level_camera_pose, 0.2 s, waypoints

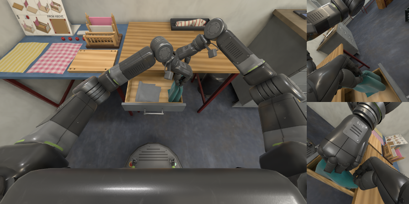R 142 412 443, 1 100 5, -100 1 5, 0, tips 15 37 124, 23 50 126, 4 49 126, -13 47 122, -28 49 110. L 141 420 342, 4 100 5, -100 4 -3, 0, tips 15 -33 125, 22 -48 125, 4 -50 126, -13 -47 122, -28 -48 109. Base. Head 0 54. Camera 1288, 0 87 49, 100 0 0
R536603361501600505400501505000t500500500i500500500m500500500r500500500l500500500 L535605335504600505400504497000t500500500i500500500m500500500r500500500l500500500 B500500500 E500500

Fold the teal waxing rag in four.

R535601360508599509400508506000t501515495i498491497m501496498r500501500 L535605335510599509401511498000t502480493i499507497m500504498l500499500
